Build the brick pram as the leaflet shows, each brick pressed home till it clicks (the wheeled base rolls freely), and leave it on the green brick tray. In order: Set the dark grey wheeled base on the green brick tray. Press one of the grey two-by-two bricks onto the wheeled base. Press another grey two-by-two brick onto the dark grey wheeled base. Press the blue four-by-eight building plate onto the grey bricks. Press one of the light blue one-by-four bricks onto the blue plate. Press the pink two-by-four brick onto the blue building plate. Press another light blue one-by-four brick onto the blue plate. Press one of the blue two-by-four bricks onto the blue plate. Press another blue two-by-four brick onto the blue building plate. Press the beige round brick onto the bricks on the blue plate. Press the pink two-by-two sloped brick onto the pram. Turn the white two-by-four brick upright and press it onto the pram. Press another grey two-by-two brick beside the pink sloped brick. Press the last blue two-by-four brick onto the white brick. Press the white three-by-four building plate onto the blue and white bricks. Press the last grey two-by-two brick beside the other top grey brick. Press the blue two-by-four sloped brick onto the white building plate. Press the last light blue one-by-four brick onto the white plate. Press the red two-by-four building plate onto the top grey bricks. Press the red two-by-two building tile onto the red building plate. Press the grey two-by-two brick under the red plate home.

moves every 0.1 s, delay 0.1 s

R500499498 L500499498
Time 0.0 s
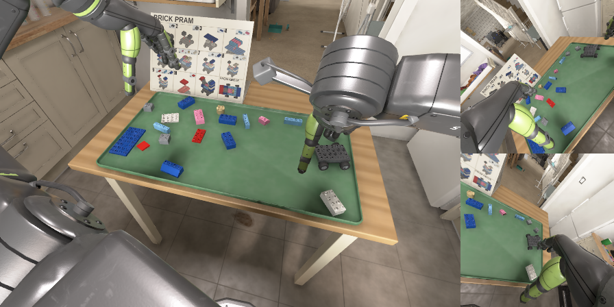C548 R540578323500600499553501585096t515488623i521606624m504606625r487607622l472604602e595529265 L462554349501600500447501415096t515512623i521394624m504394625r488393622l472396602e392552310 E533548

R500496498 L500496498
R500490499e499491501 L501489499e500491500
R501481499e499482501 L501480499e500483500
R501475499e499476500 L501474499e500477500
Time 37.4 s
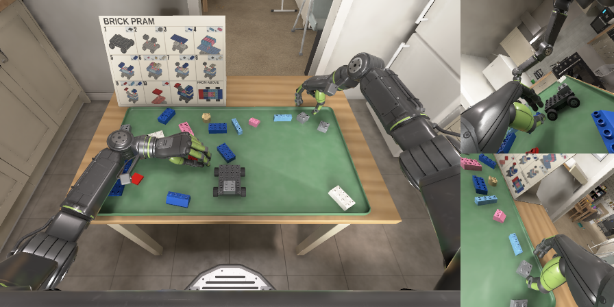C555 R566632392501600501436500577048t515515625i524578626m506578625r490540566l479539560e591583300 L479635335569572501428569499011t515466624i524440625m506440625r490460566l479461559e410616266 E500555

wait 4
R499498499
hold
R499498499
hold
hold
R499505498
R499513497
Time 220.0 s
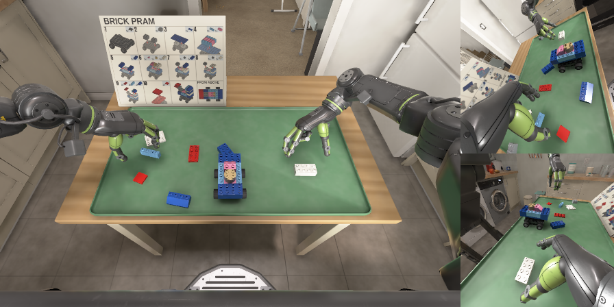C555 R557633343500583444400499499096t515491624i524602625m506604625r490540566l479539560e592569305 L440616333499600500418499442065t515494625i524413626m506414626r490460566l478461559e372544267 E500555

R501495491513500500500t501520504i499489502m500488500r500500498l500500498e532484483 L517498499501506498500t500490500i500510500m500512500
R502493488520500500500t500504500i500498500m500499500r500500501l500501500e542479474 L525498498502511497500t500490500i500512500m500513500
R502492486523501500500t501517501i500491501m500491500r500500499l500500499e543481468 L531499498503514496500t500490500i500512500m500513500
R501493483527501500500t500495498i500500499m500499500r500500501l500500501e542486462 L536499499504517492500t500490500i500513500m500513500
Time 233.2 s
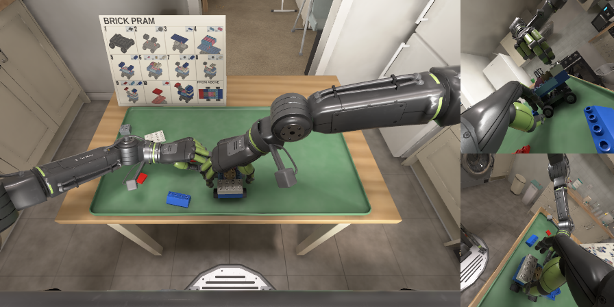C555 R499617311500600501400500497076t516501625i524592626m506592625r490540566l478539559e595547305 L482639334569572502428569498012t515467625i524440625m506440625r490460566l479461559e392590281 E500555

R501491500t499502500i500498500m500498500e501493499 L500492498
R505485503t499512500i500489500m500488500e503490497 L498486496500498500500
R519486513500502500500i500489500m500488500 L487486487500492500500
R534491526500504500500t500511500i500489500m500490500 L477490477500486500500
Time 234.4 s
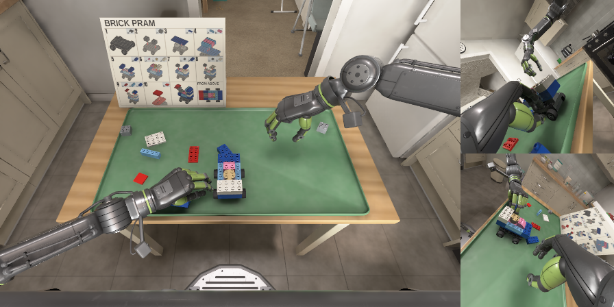C555 R541613347499600500402499521045t515517624i524577625m506577625r490540566l479539559e614550289 L482638315559572536438569463012t515467625i524440625m506440625r490460566l479461559e381598246 E500555

R549497539500510499500
R550499539500510500500
R550499540500510500500
R549501540500510499500e486504515
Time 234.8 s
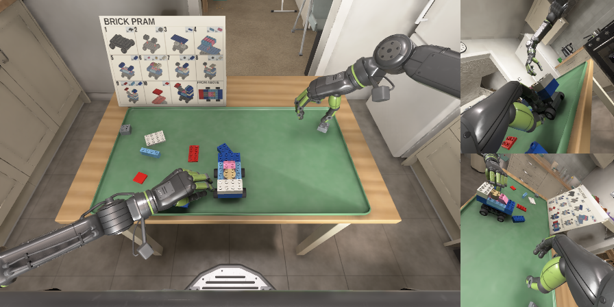C555 R563612364499600500406499535048t515516624i524578625m506578625r490540566l479539559e613553291 L482638314559572537438569463012t515467625i524440625m506440625r490460566l479461559e381598246 E500555

R546509537501509499500e481506520
R540519532501508499500
R524533519501506500500
R509544507500505500500
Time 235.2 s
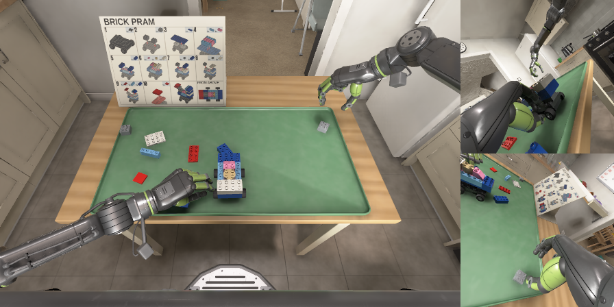C555 R581619379499600500412499547048t515516624i524578625m506578625r490540566l479539559e604559298 L482638314559572536438569463012t515467625i524440625m506440625r490460566l479461559e381598246 E500555

R501537500
R499523499501502499500
R499510499
hold
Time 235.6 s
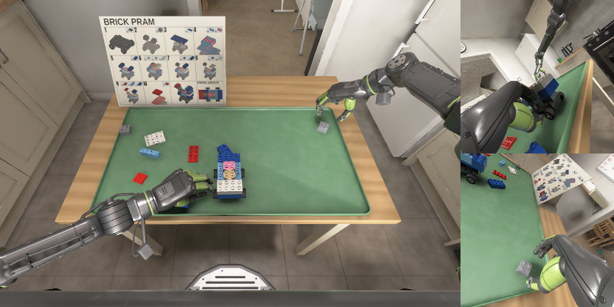C555 R582633380499600500413499550048t515516624i524578625m506578625r490540566l479539559e602566299 L482638314559572536438569463012t515467625i524440625m506440625r490460566l479461559e381598246 E500555

hold
L499499499
hold
hold
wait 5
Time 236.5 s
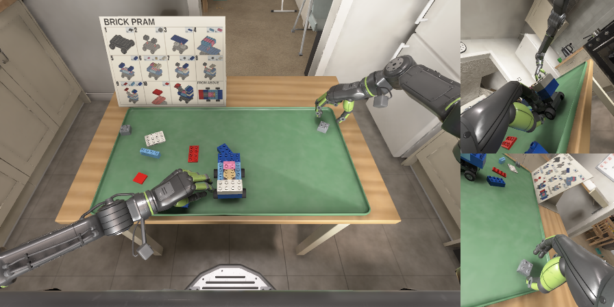C555 R582633380500600501414499550048t515516624i524578625m506578625r490540566l479539559e602566299 L482638314559572536438569463012t515467625i524440625m506440625r490460566l479461559e381598246 E500555

R499505499
R498513499500499500500
R497520498
R498521498
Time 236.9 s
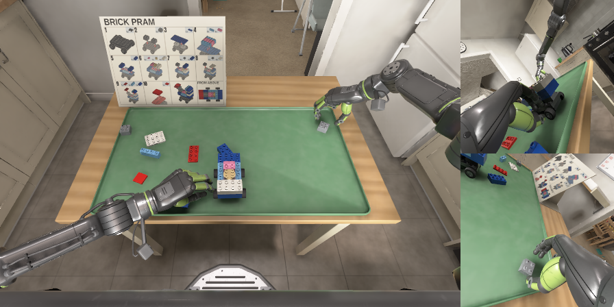C555 R582638380499600500413499549048t515516624i524578625m506578625r490540566l479539559e600569300 L482638314559572536438569463012t515467625i524440625m506440625r490460566l479461559e381598246 E500555

R499516499
R499509499
hold
hold
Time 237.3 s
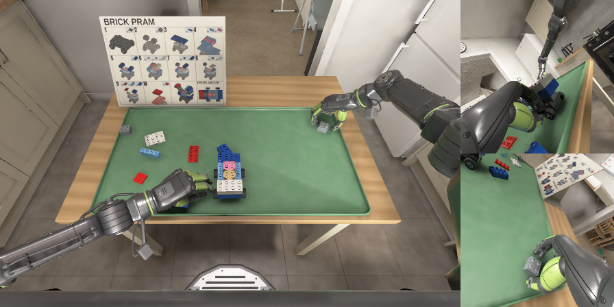C555 R582643380499600501413499549048t515516624i524578625m506578625r490540566l479539559e597572301 L482638314559572536438569463012t515467625i524440625m506440625r490460566l479461559e381598246 E500555

hold
R500499499t500506500i500495500m500495500
hold
Ri500495500m500495500
Rt500504500i500495500m500495500
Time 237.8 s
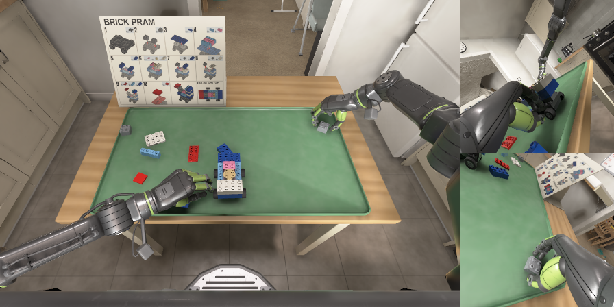C555 R582643380500600501413499549038t515521624i524573625m506573625r490540566l479539559e597572301 L482638314559572536438569463012t515467625i524440625m506440625r490460566l479461559e381598246 E500555

Rt500504500i500495500m500495500
Rt500504500i500495500m500495500
Rt500504500i500495500m500495500
Rt500499500i500494500m500495500
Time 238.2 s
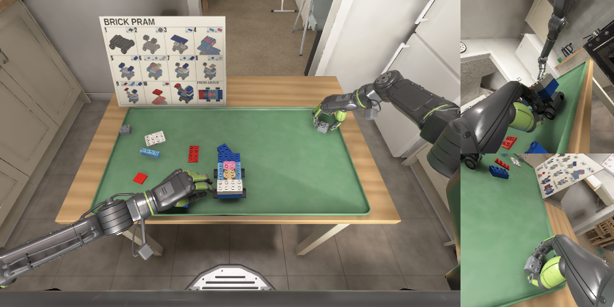C555 R582643380500600501413499549029t515524625i524568626m506568625r490540566l479539559e597572301 L482638314559572536438569463012t515467625i524440625m506440625r490460566l479461559e381598246 E500555

Rt500507498i500497499m500498499
Rt502521494i499492497m500493497r500500498l500501498
Rt503534488i498488495m499488494r500500497l501500497
Rt504534488i498484495m499485494l501500497
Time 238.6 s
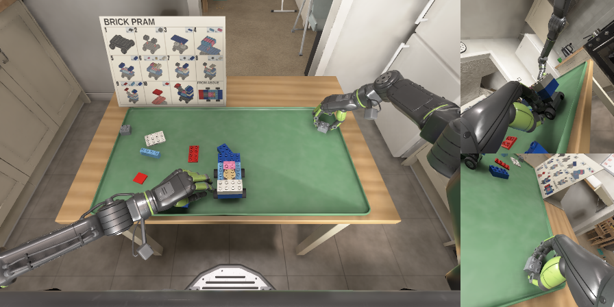C555 R582643380500600501413499549026t515526624i524567625m506567625r490540564l479539558e597572301 L482638314559572536438569463012t515467625i524440625m506440625r490460566l479461559e381598246 E500555

R499495499i498483495r500500497l501500498 L500501500
R499489499r500500497l500500498 L502503502
R500477499500499500500m500484493l500500498e508485499 L503505503
R500463498500498500500r500500497l500500498 L503506502
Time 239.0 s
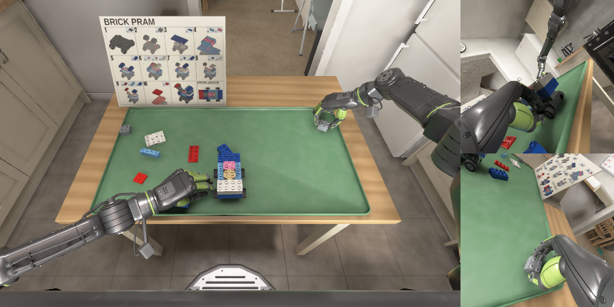C555 R582639380500600501413499549026t515526624i524567625m506567625r490540561l479539555e599569300 L483640315559572536438569463012t515467625i524440625m506440625r490460566l479461559e382599247 E500555

R496451496500496500500 L502506500
R490446493500494500500t504533487r500501497l500501498 L501505499
R476456487500493500500 L500505499
R459476478500492500500e513483490 L500504499
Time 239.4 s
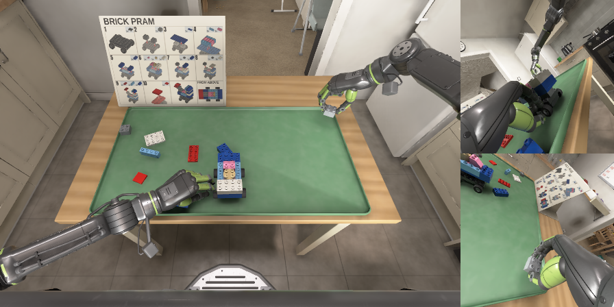C555 R576619378500600501409499542026t515526624i524566625m507567625r491541558l479540553e606558297 L483642316559572537438570463012t515467625i524439626m506440625r490460566l479461559e383600247 E500555

R449492472500491500500r499501498l500501499e509488494
R446498471499490500500e503493498
R445500471499490500500e499497501
R445499471500490501500e496497504
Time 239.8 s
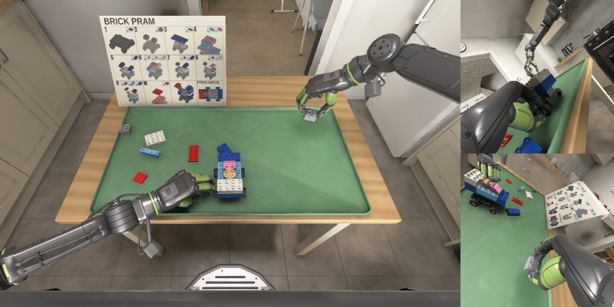C555 R554616366500600500404500529026t515526624i524567625m507567625r490542556l478541552e609553295 L484641316560571537439570463013t515467625i524438626m506440625r490460566l479461559e383600247 E500555

R446499471500489501500r500502499l500501499e493497506 L500502499i500503500
R446499471500489501500e488497511 Li500503499
R446500471500490500500e486496512
R446499471500491500500e481497514 Li500503499
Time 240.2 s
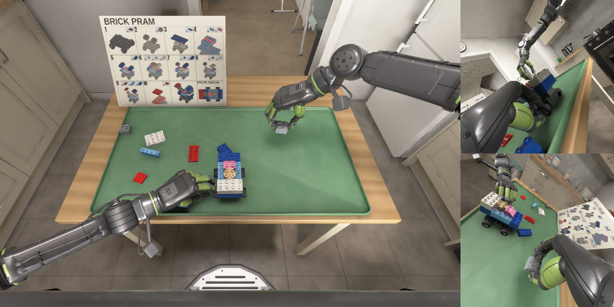C555 R531617353500600500401500513025t515526624i524567625m507567625r490543556l478542551e604552299 L484642316560571537439570463013t515467625i524438626m506440625r490460566l479461559e383600247 E500555

R446499470500491500500e480497516
R446498471500492501500e475497517 Li499504499
R450500472500493501500e473497517
R455502475500494500500e474498515 Li499504499
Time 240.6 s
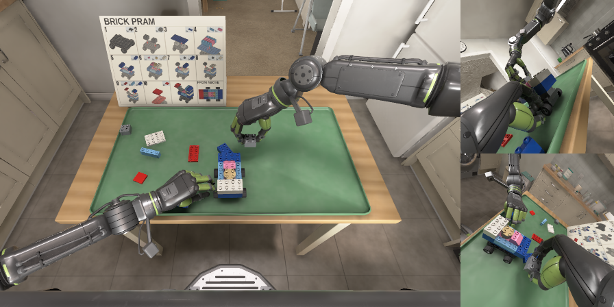C555 R508617341500600500400500501025t515526624i524567625m507567625r490543556l478542551e594550306 L484642316560571537439570463013t515467625i524438626m506440625r490460566l479461559e384601247 E500555

R468507482500496500500e479501511 Li500505499
R485512490
R497510497
R501504499500500501500 Li499506499
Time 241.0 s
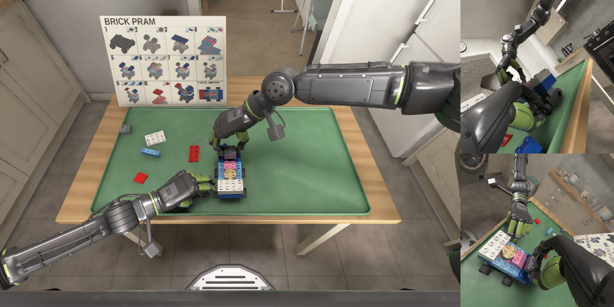C555 R499621336500600500400500497025t515526624i524567625m507567625r490543556l478542551e588552309 L484642316560571537439570463013t515467625i525438626m506440625r490460566l479461559e384601247 E500555

Li499506498
hold
Li498505498
hold
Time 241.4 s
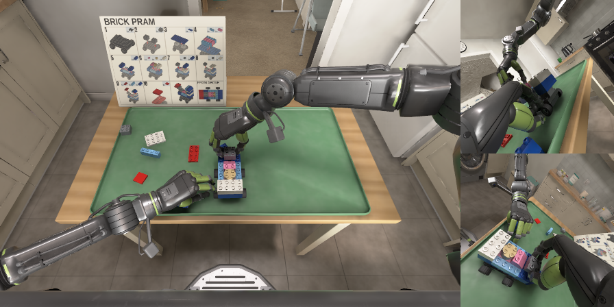C555 R499622336500600500400500497025t515526624i524567625m507567625r490543556l478542551e588552309 L484642316560571537439570463012t515467625i524439625m506440625r490460566l479461559e384601247 E500555

Rt505532487
Li499506498
hold
hold
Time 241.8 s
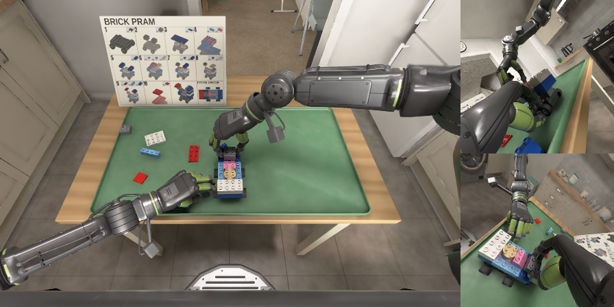C555 R499622336500600500400500497025t516526624i525567625m507567625r490543556l478542551e588552309 L484642316560571537439570463013t515467625i523439625m506440625r490460566l479461559e384601247 E500555

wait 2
Li500507499
R501500500
hold
R501499499 Li499506498
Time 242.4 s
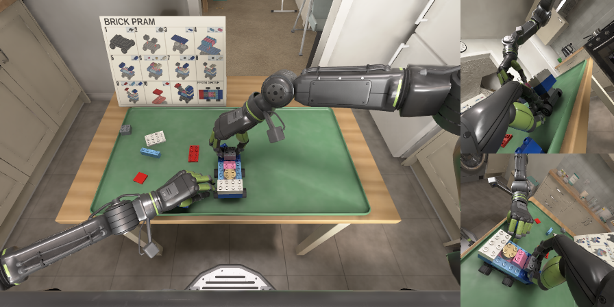C555 R499622336500600500400500497025t516526624i525567625m507567625r490543556l478542551e588552309 L484642316560571537439570463012t515467625i524440626m506440625r490460566l479461559e384601247 E500555

hold
hold
R500500498500499500500
R499501498499498500500 Li498506498
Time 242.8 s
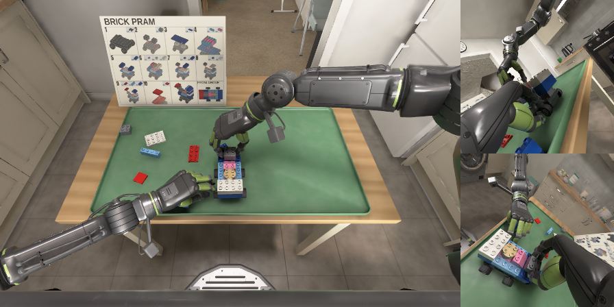C555 R499622336500600500400500497025t516526624i525567625m507567625r490543556l478542551e588553309 L484642316560571537439570463012t515467625i524440626m506440625r490460566l479461559e384601247 E500555

R500502498
R500501499
R501501499 Li499506497
R501502499
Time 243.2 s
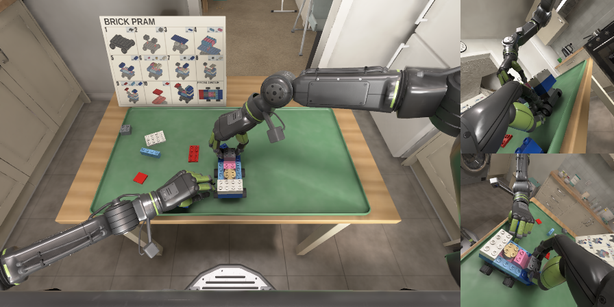C555 R499623336500600499400500496025t516526624i524567625m507567625r490543556l478542551e588553309 L484642316560571536439570463012t515467625i523440625m506440625r490460566l479461559e384601247 E500555

hold
hold
R500500499
hold
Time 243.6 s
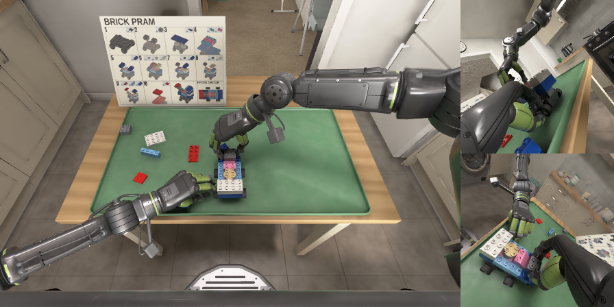C555 R499623336500600499400500496026t516526624i524567625m507567625r490543556l478542551e588554309 L484642316560571536439570463012t515467625i523439625m506440625r490460566l479461559e384601247 E500555

Li499507499
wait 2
Li500506498
hold
R499500498
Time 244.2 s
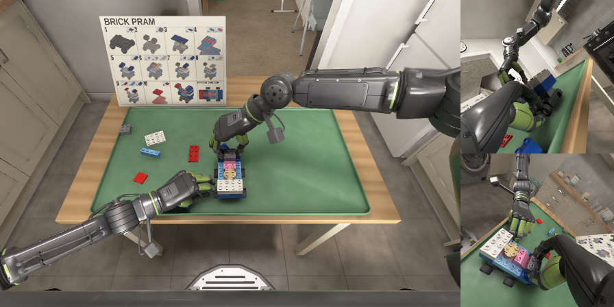C555 R499623336500600499400500495026t516526624i524567625m507567625r490543556l478542551e588554309 L484642316560571537439570463012t515467625i524440625m506440625r490460566l479461559e384601247 E500555

R498500498500499500500
hold
Li498506498
R501501499
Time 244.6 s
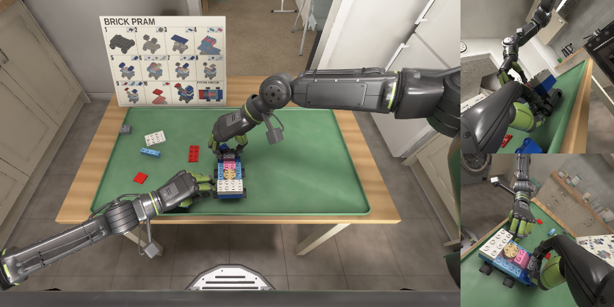C555 R498623335500600499400500495026t516526624i524567625m507567625r490543556l478542551e587554309 L484642316560571536439570463012t515467625i525440625m506440625r490460566l479461559e384601247 E500555

R501503499
R501506499
R501509498
hold
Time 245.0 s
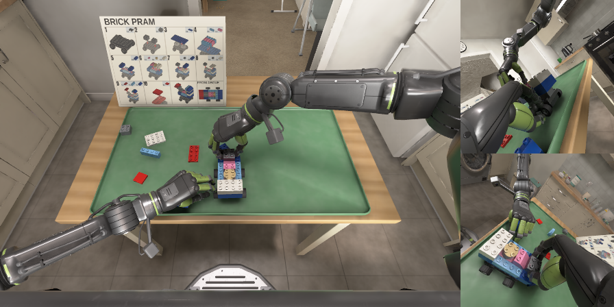C555 R498624336500600499400500495025t516526624i524567625m507566625r490543556l478542551e587555310 L484642316560571536439570463012t515467625i524440625m506440625r490460566l479461559e384601248 E500555

hold
R501501498 Li499505499
R501498498
R501497498
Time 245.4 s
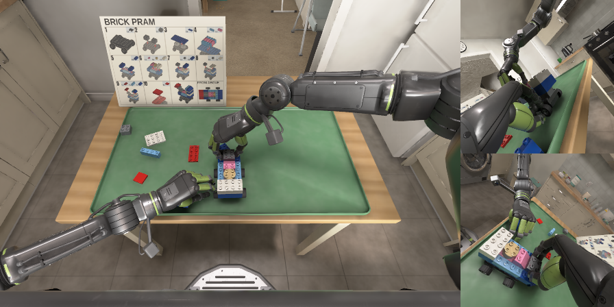C555 R498624336500600499400500495026t516526624i524567625m507566624r490543556l478542551e587555310 L484642316560571536439570463012t515467625i524440625m506440625r490460566l479461559e384601247 E500555

hold
Li499506498
Rt503532487i497483494m498485494
hold
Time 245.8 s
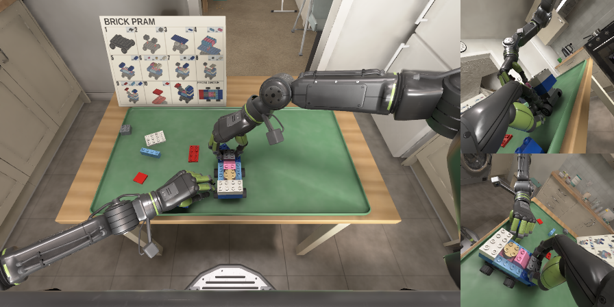C555 R498624335500600499400500495026t516526624i524567625m507566624r490543556l478542551e587555309 L484642316560571536439570463012t515467625i524440626m506440625r490460566l479461559e384601247 E500555

hold
hold
Rt502517496i499491498m500492498
Rt501500500i501500500m501500500
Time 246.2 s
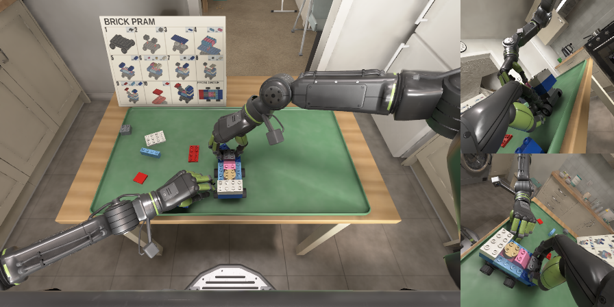C555 R498624335500600499400500494026t516526624i523567625m505566625r490543556l478542551e587555309 L484642316560571537439570463012t515467625i524440626m506440625r490460566l479461559e384601247 E500555

Rt500498500i500502500m500502500
Rt500497500i500504500m500504500
Rt500490500i499510500m500511500r500499502l500499501
Rt499489500i500510500r500496504l501497503
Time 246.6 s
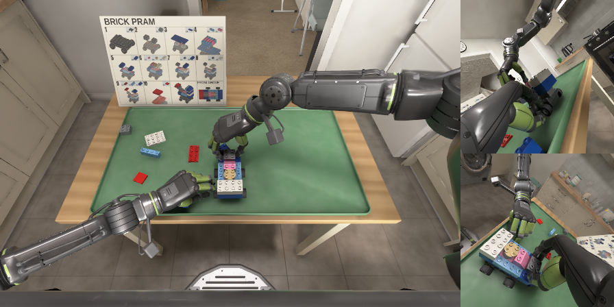C555 R498624335500600499400500495033t516522624i524570625m506570625r490543556l478542551e587555309 L484642316560571537439570463012t515467625i524440626m506440625r490460566l479461559e384601247 E500555

Rt499493500i500507500r500499505l501497505
Rt499499500i500502500m500502500r500499503
Rr500500506l500500505
hold
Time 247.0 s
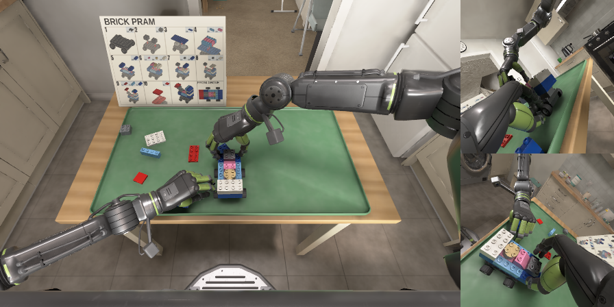C555 R498624335500600499400500495049t515514624i524578626m506578625r490541561l478539555e587555309 L484642316560571537439570463012t515467625i524440626m506440625r490460566l479461559e384601247 E500555

R500496499r500499504 L500501499
R500489499r500500502l501500502 L499498499
R500483507500496500500e496493502 L497495498
R499481521500489500500 L494493496i500505498
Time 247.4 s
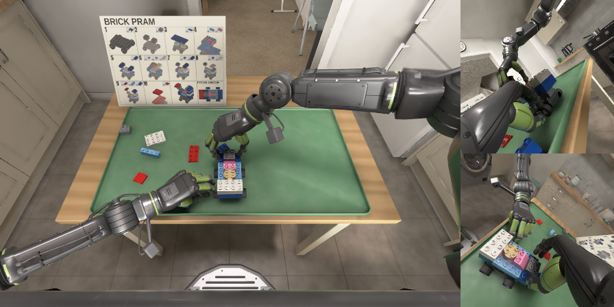C555 R498621336500600499400500494048t515515624i523578626m506578625r490540566l479539559e587553309 L483642316559572536439570463011t515467625i523442625m506440625r490460566l479461559e383600247 E500555

R496489531501482500500 L495491496i501500500
R495504534501476500500 L497489498i501496501
R496517528500473500500 L500488506i500495502
R499530514500475500500 L501491519i500496501
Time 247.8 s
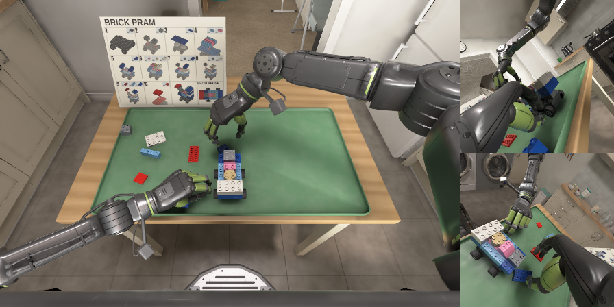C555 R497620349500600500406500465048t515515624i523578626m506578625r490540566l479539560e572561314 L482638315559572536438570463011t515467625i524443624m506440625r490460566l479461559e381597247 E500555

R501534504501481500500 L500494530
R502527500501489500500 L501497534
R502515499501495500500 L501500528
L501504516
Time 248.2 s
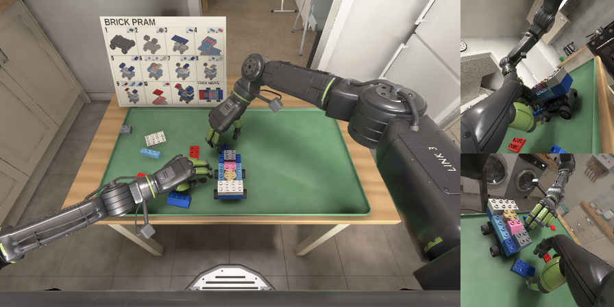C556 R496633351499600499417499444048t515515624i523578626m506578625r490540566l479539560e563568314 L482637328559572536438570463012t515467625i524440625m506440625r490460566l479461559e383596258 E500555

R501500499 L501505506
L501502501
hold
hold
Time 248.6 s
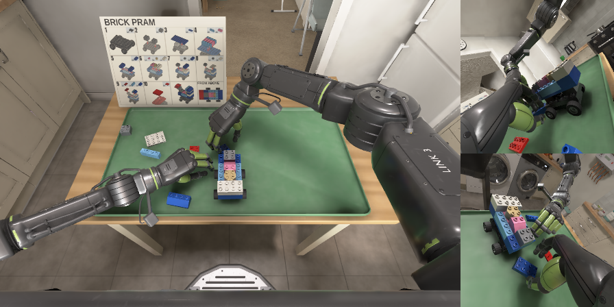C555 R496633351500600500418500443048t515515624i523578626m506578625r490540566l479539560e562568314 L482639331559572536438570463012t515467625i524440625m506440625r490460566l479461559e384596260 E500555

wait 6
L502499499
hold
hold
hold
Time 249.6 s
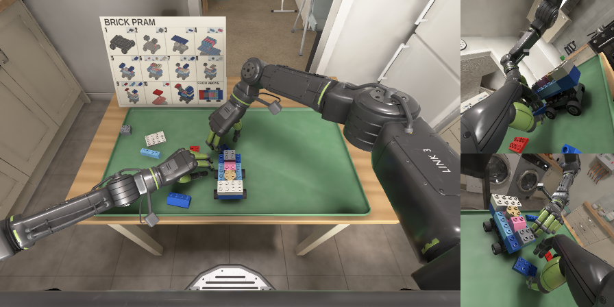C555 R496633351500600500418500443048t515515624i523578626m506578625r490540566l479539560e562568314 L482639331559572536438569463012t515467625i524440625m506440625r490460566l479461559e384596260 E500555

R501506498e497502501
R501514498e495506500
R501519498e493510499
R501520498
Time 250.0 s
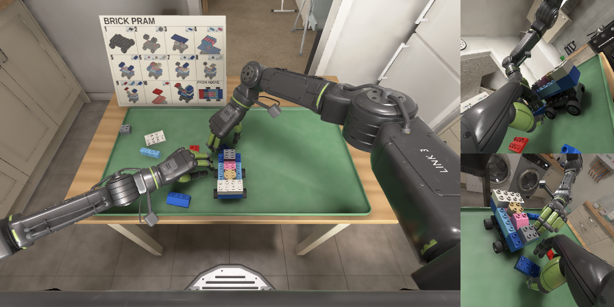C555 R496638351500600500417500444048t515515624i523578626m506578625r490540566l479539560e561570314 L482638331559572537438570463012t515467625i524440625m506440625r490460566l479461559e384596260 E500555

R501516498
R501509499
hold
hold
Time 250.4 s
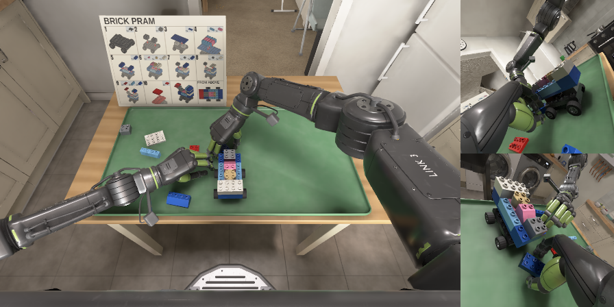C555 R496643351500600500417500444048t515515624i523578626m506578625r490540566l479539560e560573313 L482638331559572537438569463012t515467625i524440625m506440625r490460566l479461559e384596260 E500555

hold
R501499499
Rt500505500i500495500m500495500
hold
Rt500505500i500495500
Rt500504500i500494500m500495500
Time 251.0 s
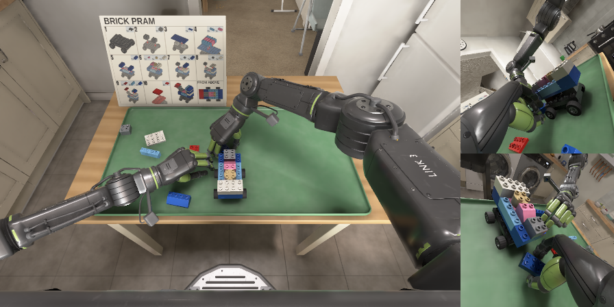C555 R496643351500600500417500444040t515519624i523574626m506574625r490540566l479539560e560573313 L482638331559572536438569463012t515467625i524440625m506440625r490460566l479461559e384596260 E500555

Rt500504500i500495500
Rt500504500i500494500m500495500
Rt500504500i500494500m500495500
Rt500505500i500494500
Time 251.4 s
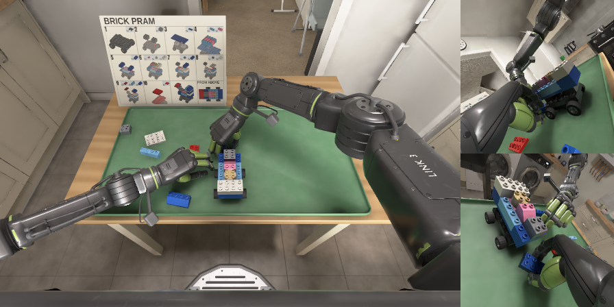C555 R496643351500600500417500444031t515523625i523568626m506569625r490540566l479539560e560573313 L482638331559572536438570463012t515467625i524440625m506440625r490460566l479461559e384596260 E500555

Rt500499500i500500499m500495500
Rt501513497i499494498m500496498r500500499l500500499
Rt502526492i498488496m500490496r500500497l500500497
Rt504536486i498483494m500486493
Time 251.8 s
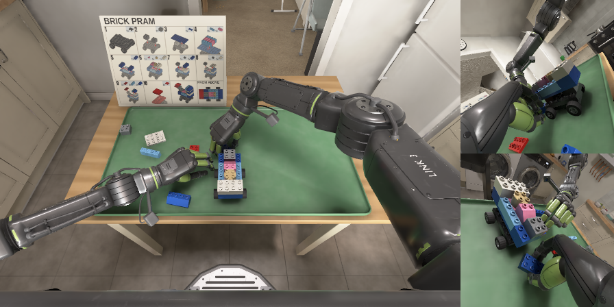C555 R496643351500600500417500443028t515524624i523566625m506566625r490540566l479539559e560573313 L482638331559572536438570463012t515467625i524440625m506440625r490460566l479461559e384596260 E500555

R501498499t504534487r500500497l501500497
R501492499i498482494m499485493r500500497l501501498 L503502500
R501484499500501500500l501501498 L505505501
R501473499501508500500r500500497l500500498 L506506501
